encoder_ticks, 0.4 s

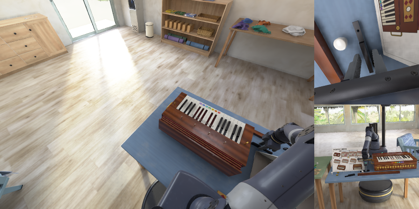R joints 18 69 56 0 54 -111, 618 -185 25, 1 0 -100, -100 -4 -1, 28. Torso joints 495. Base. Camera 2 199 775, 50 38 -78, 61 -79 0
2258,2834,2690,2050,2664,787,28,495,0,0,2048

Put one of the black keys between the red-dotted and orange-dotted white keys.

2258,2835,2686,2050,2667,788,0,495,0,0,2048
